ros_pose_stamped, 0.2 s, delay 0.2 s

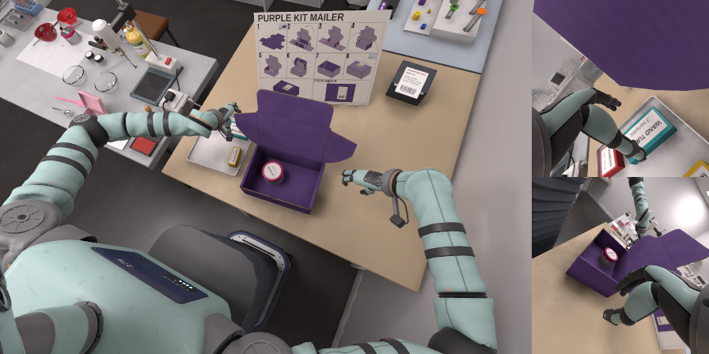R 462 -288 955, 1 8 -100, 16 98 9, 36, tips 13 15 105, 18 64 105, 4 64 105. L 554 175 877, 10 1 -99, -99 -9 -10, 80, tips 12 7 104, 17 -86 105, 3 -86 105. Base. Camera 223 -221 1623, 24 25 -94, 43 -89 -13
right_pose: {position: {x: 0.4623, y: -0.2875, z: 0.9554}, orientation: {x: 0.080, y: 0.996, z: 0.043, w: 0.004}}
right_gripper: {position: 0.0362}
right_thumb: {thumb_x: 0.0128, thumb_y: 0.0150, thumb_z: 0.1045}
right_index: {index_x: 0.0177, index_y: 0.0639, index_z: 0.1051}
right_middle: {middle_x: 0.0040, middle_y: 0.0637, middle_z: 0.1054}
left_pose: {position: {x: 0.5542, y: 0.1751, z: 0.8773}, orientation: {x: -0.738, y: 0.673, z: -0.035, w: 0.037}}
left_gripper: {position: 0.0797}
left_thumb: {thumb_x: 0.0124, thumb_y: 0.0066, thumb_z: 0.1043}
left_index: {index_x: 0.0172, index_y: -0.0857, index_z: 0.1054}
left_middle: {middle_x: 0.0032, middle_y: -0.0858, middle_z: 0.1049}
base: {forward: 0.0000, left: 0.0000, turn_left: 0.000}

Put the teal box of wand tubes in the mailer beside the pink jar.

right_pose: {position: {x: 0.4626, y: -0.2878, z: 0.9551}, orientation: {x: 0.080, y: 0.996, z: 0.043, w: 0.004}}
right_gripper: {position: 0.0360}
right_thumb: {thumb_x: 0.0129, thumb_y: 0.0149, thumb_z: 0.1038}
right_index: {index_x: 0.0178, index_y: 0.0637, index_z: 0.1050}
right_middle: {middle_x: 0.0040, middle_y: 0.0636, middle_z: 0.1054}
left_pose: {position: {x: 0.5559, y: 0.1747, z: 0.8297}, orientation: {x: -0.737, y: 0.673, z: -0.035, w: 0.038}}
left_gripper: {position: 0.0673}
left_thumb: {thumb_x: 0.0125, thumb_y: -0.0009, thumb_z: 0.1044}
left_index: {index_x: 0.0172, index_y: -0.0813, index_z: 0.1055}
left_middle: {middle_x: 0.0033, middle_y: -0.0793, middle_z: 0.1049}
